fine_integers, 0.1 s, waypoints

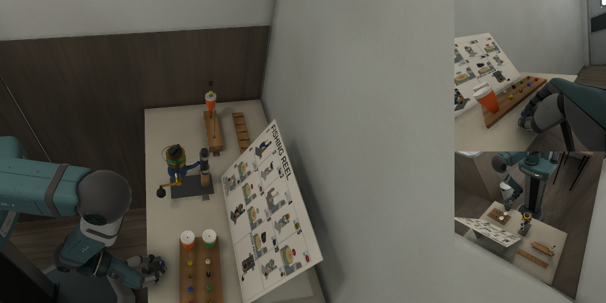R 448 -52 12, 76 41 -50, 47 -88 0, 9, tips 16 29 125, 15 62 126, 6 44 74. Base. Camera 556 -442 973, 11 63 -77, 99 -12 4
44758,-5171,1166,-24543,-6111,-14150,856,1573,2937,12481,1541,6219,12607,637,4367,7437,0,0,0

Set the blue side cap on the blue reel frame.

44648,-5259,1098,-24573,-5992,-14259,0,1807,6022,11202,2094,3172,11142,638,4379,7033,1,0,-1
